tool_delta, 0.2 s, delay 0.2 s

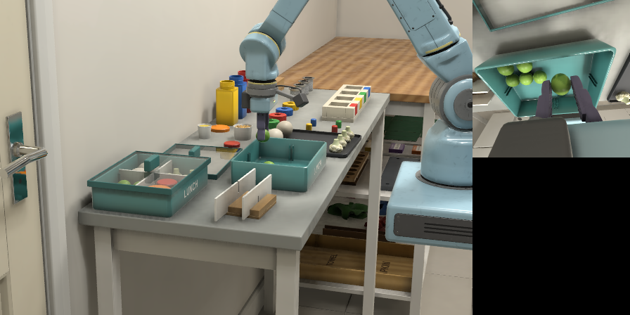R 58 429 1689, 0 100 0, 24 0 97, 28. Base. Camera 516, 0 28 96, 100 0 0

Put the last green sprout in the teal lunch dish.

R510475500501500507499
